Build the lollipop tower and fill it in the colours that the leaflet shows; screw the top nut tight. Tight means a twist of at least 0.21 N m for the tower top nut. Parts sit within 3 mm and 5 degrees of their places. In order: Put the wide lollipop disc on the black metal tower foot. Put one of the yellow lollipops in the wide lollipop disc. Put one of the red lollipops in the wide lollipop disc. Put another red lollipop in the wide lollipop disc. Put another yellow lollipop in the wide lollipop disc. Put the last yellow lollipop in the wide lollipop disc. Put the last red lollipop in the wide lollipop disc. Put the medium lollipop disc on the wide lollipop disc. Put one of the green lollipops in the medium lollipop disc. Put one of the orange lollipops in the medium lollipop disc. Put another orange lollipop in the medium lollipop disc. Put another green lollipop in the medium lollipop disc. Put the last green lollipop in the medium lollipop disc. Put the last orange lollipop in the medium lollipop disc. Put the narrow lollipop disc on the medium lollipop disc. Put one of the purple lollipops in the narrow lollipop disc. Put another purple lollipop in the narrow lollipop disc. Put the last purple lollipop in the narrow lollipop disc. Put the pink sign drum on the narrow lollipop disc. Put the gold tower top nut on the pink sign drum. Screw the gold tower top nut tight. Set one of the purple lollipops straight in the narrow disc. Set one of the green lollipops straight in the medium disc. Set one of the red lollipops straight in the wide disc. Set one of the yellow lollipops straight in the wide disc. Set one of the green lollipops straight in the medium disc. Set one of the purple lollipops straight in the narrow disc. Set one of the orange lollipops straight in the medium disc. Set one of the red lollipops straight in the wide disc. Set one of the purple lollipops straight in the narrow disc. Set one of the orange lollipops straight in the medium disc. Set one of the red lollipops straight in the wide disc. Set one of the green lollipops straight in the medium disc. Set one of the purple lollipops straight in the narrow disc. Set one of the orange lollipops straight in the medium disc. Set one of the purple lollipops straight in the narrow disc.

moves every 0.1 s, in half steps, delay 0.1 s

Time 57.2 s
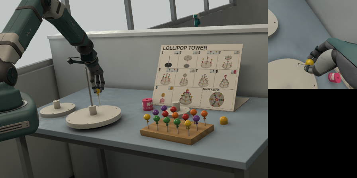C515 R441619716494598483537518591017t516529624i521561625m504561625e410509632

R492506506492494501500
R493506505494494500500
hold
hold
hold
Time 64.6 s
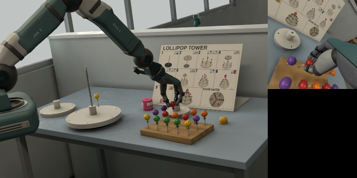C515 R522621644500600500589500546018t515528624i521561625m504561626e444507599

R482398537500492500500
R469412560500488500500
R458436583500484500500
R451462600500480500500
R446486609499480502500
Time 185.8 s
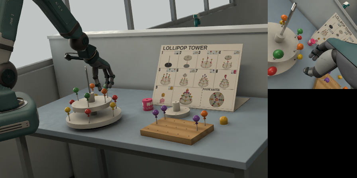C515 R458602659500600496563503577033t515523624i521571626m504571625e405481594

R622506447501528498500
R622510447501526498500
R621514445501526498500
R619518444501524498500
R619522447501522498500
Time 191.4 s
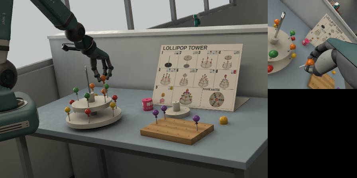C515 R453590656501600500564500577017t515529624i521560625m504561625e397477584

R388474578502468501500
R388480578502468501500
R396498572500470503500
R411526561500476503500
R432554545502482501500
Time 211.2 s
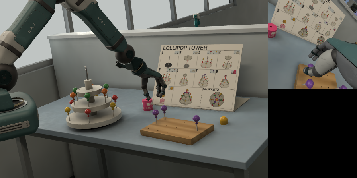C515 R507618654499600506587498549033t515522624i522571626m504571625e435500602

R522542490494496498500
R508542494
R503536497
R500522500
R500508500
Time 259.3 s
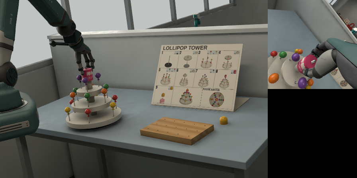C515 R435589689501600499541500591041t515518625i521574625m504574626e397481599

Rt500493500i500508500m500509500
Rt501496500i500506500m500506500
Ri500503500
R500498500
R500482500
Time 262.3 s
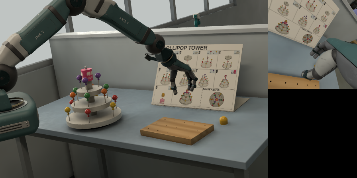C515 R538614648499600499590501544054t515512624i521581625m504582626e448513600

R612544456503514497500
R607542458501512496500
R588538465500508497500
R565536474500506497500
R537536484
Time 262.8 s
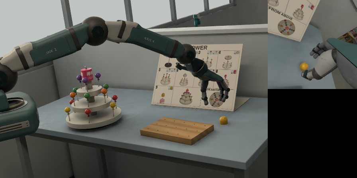C515 R565625637499600500594501534054t515512624i521581625m504582626e462541596

R516534493501502498500
R505520497
hold
R500500500
hold
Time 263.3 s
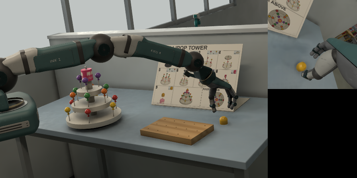C515 R570632635500600500595500532054t515512624i521581625m504582626e464552596

R500502500t500506500i500495500m500495500
R500512500
R500526500i500495500m500495500
R502542501t500504500m500499500
R500552500t500499500i500499500m500499500
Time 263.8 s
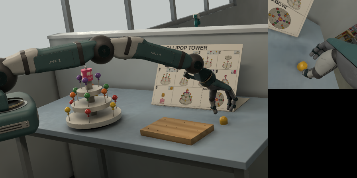C515 R570634635500600500595500532045t515517625i521577625m504577626e464555596

R500546500t500500499
R500532500t500499500
R500516500
hold
hold
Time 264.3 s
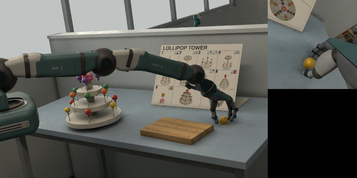C515 R570644635500600500595500532044t515517624i521576625m504576626e464565596

Rt500501500
Rt500505500i500495500m500494500
hold
Rt500505500i500495500
Rt500505500i500495500m500494500
Rt500504500i500495500m500494500
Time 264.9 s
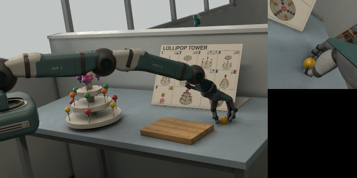C515 R570644635500600500595500532033t515522625i521571625m504571626e464565596

Rt500504500i500495500m500494500
Rt500505500i500495500m500494500
Rt500500499i500495500m500499500
Rt500504499i500498499m500498499
Rt501511497i500495498m500497498
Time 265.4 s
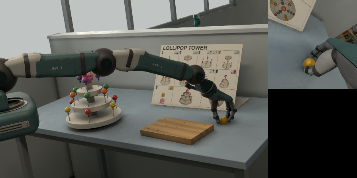C515 R570644635500600500595500532026t515524625i521565626m504565626e464565596

Rt501517496i500493497m500495498
Rt501517496i499491498
Rm501494498
Rt500513497i499492498
Rt500510498i500494498m501495498
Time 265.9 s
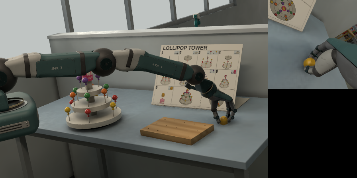C515 R570644635500600500595500532023t516527624i521565625m504565626e464565596

Rm500495498
hold
R500498500
R500484500
R497464500
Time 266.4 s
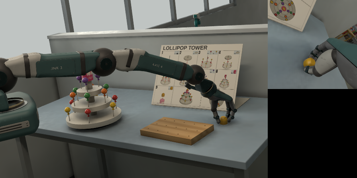C515 R570644635500600500595500532024t515526624i521565625m504565625e464565596

R489440504500498500500
R472428511500496500500
R444432523500494500500t501512497
R417442532500492500500t501513497i499493498
R401448536499490502500t501514496i499492498m500494498
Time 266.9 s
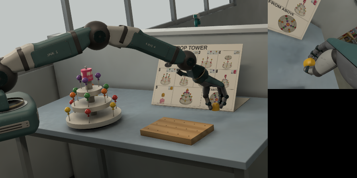C515 R561628639501600500594499535023t515526624i521565625m504565625e462541597

R394452541499488502500t501515496i499491498
R393454542499486502500
R391454544499486502500i500491497
R391452544500486503500
R391452544500486503500
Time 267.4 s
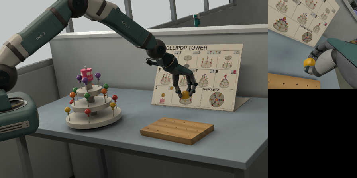C515 R533615649501600500589499546023t516527624i521565625m504565625e447513600

R393452545499484502500
R391452546499482502500
R390452545500482503500
R390452545500482503500
R390452545500482503500
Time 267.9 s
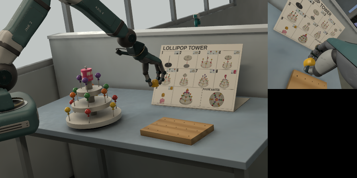C515 R504603661501600500581499559023t516527624i521565625m504565625e430495601

R389454547499480502500
R390452548499478502500
R390452548499478502500
R389452547500478503500
R389452547500478503500
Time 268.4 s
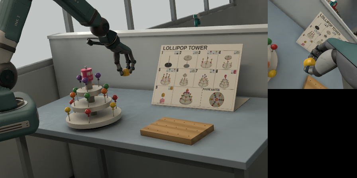C515 R476590672501600500568499574023t516527624i521565625m504565625e412485598

R389452547500478503500
R389452547499476502500
R391452546499476502500
R396456545499478502500
R412466538500482503500
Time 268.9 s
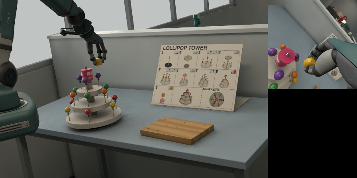C515 R448577683501600500551500586023t516527624i521565625m504565625e398479592

R433480529502486501500
R459498520500490500500
R478514510t499512497i499493498m501494498
R489514506t499511498i500494499m501495498
Rt499510498
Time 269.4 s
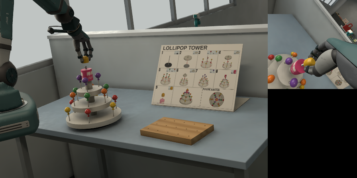C515 R436576688500600500542500591023t515527624i521565625m504565626e394478591

hold
R500500500500500500500
hold
R500506500
R497514500501498498500
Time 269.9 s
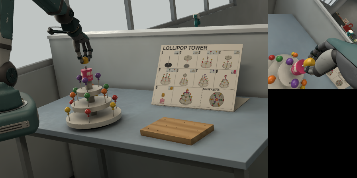C515 R435576688500600500542500591024t515526624i522565625m504565626e394478592

R497514500
R500510500
R501508498
R501510498t501511497
R500510500
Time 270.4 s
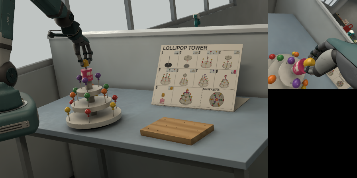C515 R435579688501600500541499591024t515526624i522565625m504565625e395479593

R500510500i499494498
R500508500
R500506500
hold
Rt502512497i499493498
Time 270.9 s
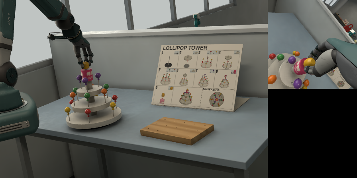C515 R435582689501600500541499591023t515526624i521565625m504565625e396479595

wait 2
R500500497t501506499i500497499m500497499
Rt499500500i501500500m500499500
Rt500498500i500502500m500502500
Rt500496500i500504500m500504500
Rt500493500i500507500m500508500
R500500500t500495500i500507500m500508499
Rt500498500i500504500m500504500
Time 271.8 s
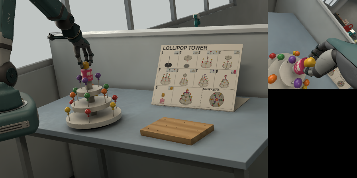C515 R435582688501600500541499591035t515521624i521571625m504571626e396479594

hold
R499498502497492495500
R497496503489478488500
R495494503479458479500
R490490505468434470500
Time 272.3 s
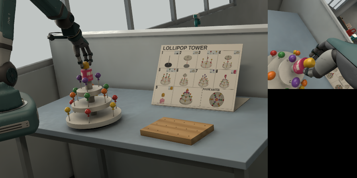C515 R435581688507600495531502595038t515520624i521573625m504574626e396479595

R487488502461418466500
R489490501458408466500
R490492499456404468500
R491496498457402473500
R491498495457400479500
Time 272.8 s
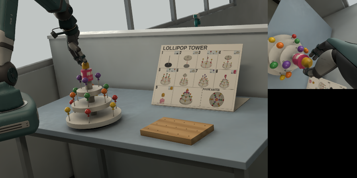C515 R434578688547586482460539583038t515520624i521573625m504574626e396481600

R495498493461398485500
R499498492462398489500
R502498491463398494500
R505498491470396498500
R509502489477392499500
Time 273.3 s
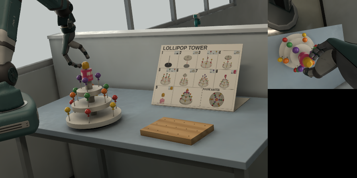C515 R434577687562578509422563501038t515520624i521573625m504574626e397485607

R510504488486394501500
R510506488493402502500
R508508491497418500500
R507506495500442500500
R504504498500466500500
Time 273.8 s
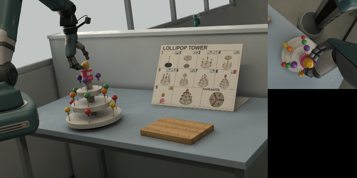C515 R435579686536580548452560436038t515520624i521573625m504574626e398484606

hold
hold
hold
Rt500506500i500496500m500494500
hold
Ri500496500m500494500
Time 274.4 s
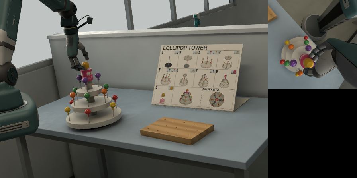C515 R435579686531580551458560432033t515523624i521572625m504571626e398484606

Rt500504500i500496500m500494500
Rt500504500i500496500m500497500
Ri500496500m500499499
Rt500499500i500496500
Rt500501500i500499500m500497499
Rt501505499i500498499m500496499
Rt501507498i500497498m500496499
R500500500500508500500i500496499m500496499
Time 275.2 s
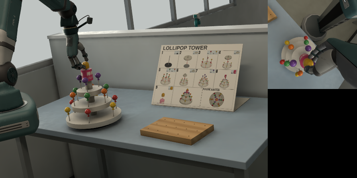C515 R435579686531580551458560432024t515528624i521566625m504567626e398484606

R499500502500524500500m500495499
R496500505500548500500
R492500509500574500500
R491500513501594498500t501503500m501494498
R494500516501606498500t501503500m501495499
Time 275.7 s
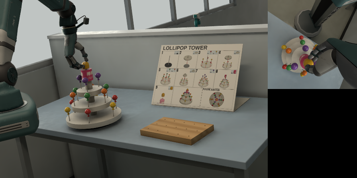C515 R435579686547580537438560450019t515531623i521564625m504567626e398485607

R496500517500610500500t500503500
R500502518500612500500
R504502517500612500500m500495498
R508502515501612498500
R511502515501612498500
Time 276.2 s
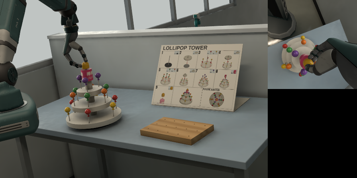C515 R433579688557580480424560525019t515532624i522564625m504567626e400490616

R514502512501612498500
R516502509500612500500
R519502506500612500500
R520502501500612500500
R518502497501612498500
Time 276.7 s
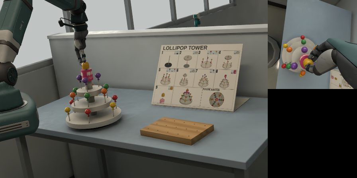C515 R435579690512580441484560578019t515532624i522564625m504567626e405495620

R519502493500612500500
R516502490500612500500
R515502486500612500500
R512500484500612500500
R510502482500612500500
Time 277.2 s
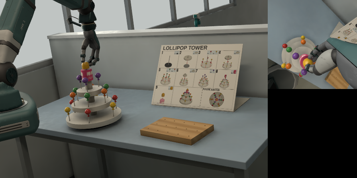C515 R437579690455580460559560554018t515532624i522564625m504567626e408494617

R506502481500610500500
R501500480500612500500
R497502482499612502500
R493502481499612502500
R490502484500612500500
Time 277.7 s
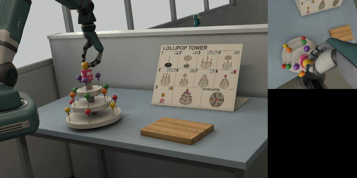C515 R438579688443580518576560477018t515532624i522564625m504567626e406488609

R488502487500612500500
R484502488499612502500
R482502493499608502500
R484502497499600502500
R486502501499582502500
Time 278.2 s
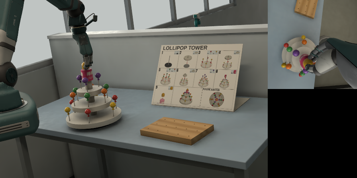C515 R437579686486580559519561423018t515532624i521564625m504567626e400484604

R490502502500558500500
R495502503500534500500
hold
R499502504
R499502504500500500500
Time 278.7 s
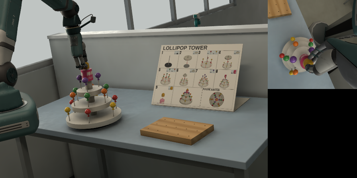C515 R436579686514580559482560422018t515532624i521564625m504567626e399483604

hold
Rt500501500i500499500m500498500
Rt499500500i500499500m500499500
Rt500498500i500502500m500502500
R500502503t500495500i500504500m500505500
Rt500491500i500507500m500507499
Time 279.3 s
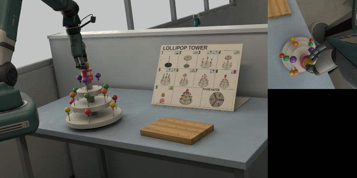C515 R436579686514580559482560422020t515531624i522565625m504568626e399483604

Rt500490500i500508500
Rt500494501m500501500
Ri499502500
R501500498500492500500
R503498500500476500500
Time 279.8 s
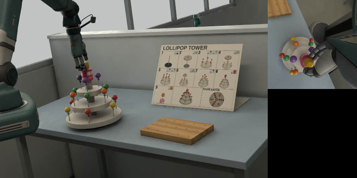C515 R436579686513580559483560422036t515522625i521573625m504572626e399484604

R507498501500454500500
R511496502500426500500
R515498505500406500500
R515498507500396500500
R512498510500392500500
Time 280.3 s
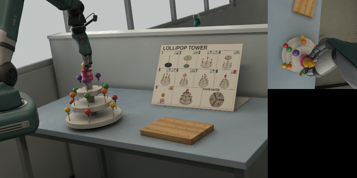C515 R437579687477580555531560426035t515522625i521572625m504572626e401484604

R510498513500388500500
R507500514500388500500
R504500514501390498500
R500498516501390498500
R497498516500390500500
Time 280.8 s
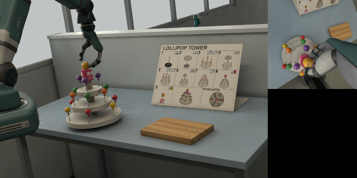C515 R438578689440580508579560489035t515522625i521572625m504572626e406488610

R495500515500388500500
R491500513500388500500
R488500511500390500500
R486500507500390500500
R485500505500388500500
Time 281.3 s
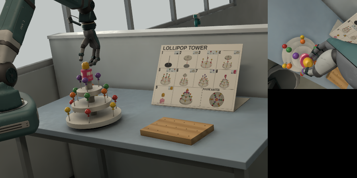C515 R437578690462580453550560562035t515522625i521572625m504572626e408494617

R483500501500390500500
R483500498500390500500
R484500494500388500500
R487498491500388500500
R488498490500390500500
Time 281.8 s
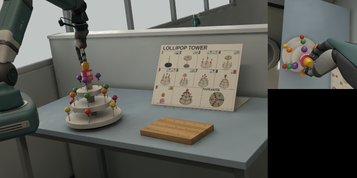C515 R434578690522580444471560575035t515522625i521572625m504572626e404494620

R490500487500390500500
R493500486500390500500
R496500486500390500500
R499498483500390500500
R502500483500390500500
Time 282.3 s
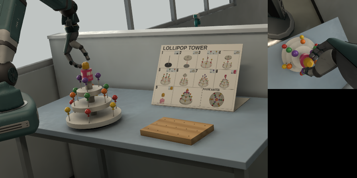C515 R434578688559580490421560514035t515522625i521572625m504572626e399489615

R506500484497390500500
R509502487497392500500
R510502488500398500500
R509502492500416500500
R507502495500442500500
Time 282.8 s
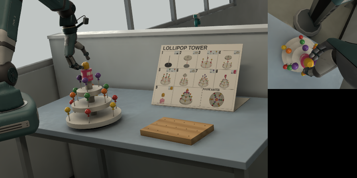C515 R435579686542580544445560443035t515522625i521572625m504572626e398485607

R504502498500466500500
hold
hold
hold
hold
Rt500507500i500496501m500494500
